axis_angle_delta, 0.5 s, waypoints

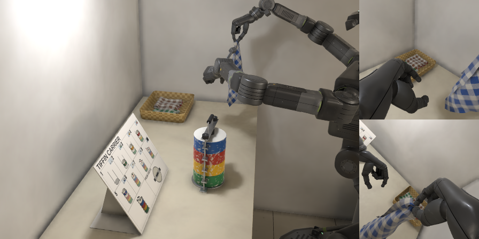R 643 -115 461, 15 14 -98, 74 64 21, 0, tips 16 39 123, 20 53 124, 6 45 63, -11 43 56, -22 42 51. L 643 54 298, 5 -64 -76, -100 3 -8, 21, tips 15 -22 124, 15 -71 125, 6 -43 74, -10 -40 66, -22 -39 60. Base. Camera -251 1588 954, 53 -72 -44, -81 -59 0

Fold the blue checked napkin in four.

right position: -0.1 0.1 0.1; rotation: 0.76 -0.61 0.22 0.2; thumb: 0.1 1.7 -0.7; index: 0.0 -1.6 -0.7; middle: 0.0 0.0 0.0; ring: 0.0 0.0 0.0; little: 0.0 0.0 0.1
left position: 0.1 -0.1 0.0; rotation: -0.67 -0.73 0.16 0.2; gripper: 2.0; thumb: 0.0 0.0 0.0; index: 0.0 0.0 0.0; middle: 0.0 0.0 0.0; ring: 0.0 0.0 0.0; little: 0.0 0.0 0.0
base: 0.0 0.0 0.0
